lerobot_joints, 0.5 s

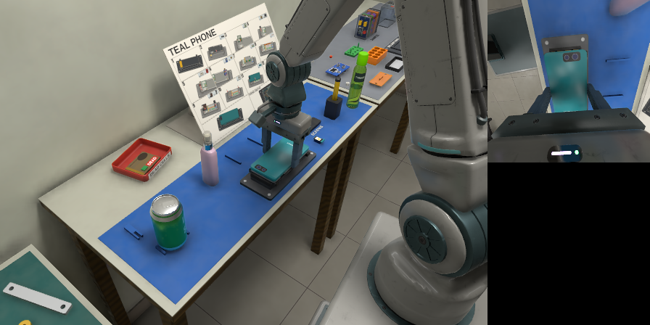R joints 30 23 4 126 -3 31 -108, 415 -176 786, 0 0 -100, 100 -9 0, 69. Torso joints 407. Base. Camera 120 431 1359, 41 -62 -67, -84 -55 0
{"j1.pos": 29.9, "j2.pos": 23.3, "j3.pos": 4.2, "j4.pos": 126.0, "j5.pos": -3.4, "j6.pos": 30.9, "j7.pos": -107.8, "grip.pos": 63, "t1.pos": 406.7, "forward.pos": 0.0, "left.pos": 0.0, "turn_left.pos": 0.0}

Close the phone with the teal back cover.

{"j1.pos": 29.8, "j2.pos": 23.8, "j3.pos": 4.1, "j4.pos": 125.9, "j5.pos": -3.6, "j6.pos": 30.4, "j7.pos": -107.6, "grip.pos": 76, "t1.pos": 406.5, "forward.pos": 0.1, "left.pos": -0.1, "turn_left.pos": 0.0}
